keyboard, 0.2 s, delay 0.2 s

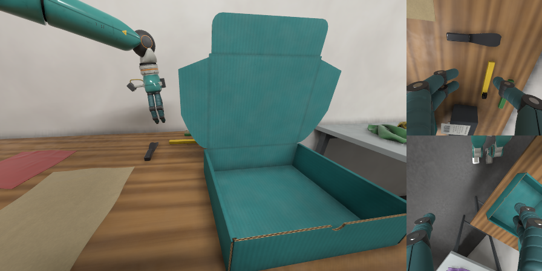R 268 -99 -30, 0 100 0, -69 0 72, 126, tips 0 -75 146, 12 74 147, -12 74 147. L -164 128 513, 10 99 6, -17 -4 98, 56, tips 0 40 146, 12 -34 147, -12 -33 147. Base. Head 46 22. Camera 1077, 0 38 93, 100 0 0

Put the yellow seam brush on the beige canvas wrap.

L> d16 f14 w16 j1 x12 thumb 0 -4 0 index 0 -1 0 middle 0 -1 0
